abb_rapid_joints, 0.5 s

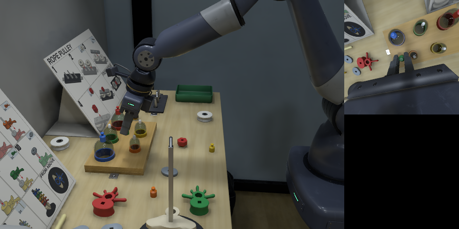R joints 2 40 78 0 43 0, 628 -17 117, 32 -1 -95, -2 -100 1, 16. Torso joints 498. Base. Camera 424 756 558, 9 -89 -45, -100 -10 0
MoveAbsJ [1.7,40.0,77.6,-0.2,43.5,-0.4], vmax, fine, tool0;
g_MoveTo 15.7;
Set_torso [498.4];
Set_base [0.0,0.0,0.0];

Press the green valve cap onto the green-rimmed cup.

MoveAbsJ [8.3,50.2,59.9,-0.5,50.7,0.0], vmax, fine, tool0;
g_MoveTo 7.9;
Set_base [0.1,0.0,0.0];
